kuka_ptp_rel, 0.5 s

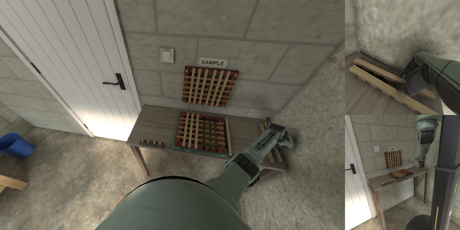R joints 52 47 41 -23 -53 58, 550 -661 26, 25 -7 -97, -13 -99 3, 8, tips 20 37 149, 21 75 150, 8 52 89, -14 48 79. Torso joints 619. Base. Head 1 49. Camera 108 1 796, 65 1 -76, 2 -100 0

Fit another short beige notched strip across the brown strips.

PTP_REL {A1 -0.01, A2 0.10, A3 -0.28, A4 -0.06, A5 0.16, A6 0.09}
GRIP(0.0)
SET_thumb({thumb_x -0.1, thumb_y 8.5, thumb_z 0.1})
SET_index({index_x 1.5, index_y -7.7, index_z 0.2})
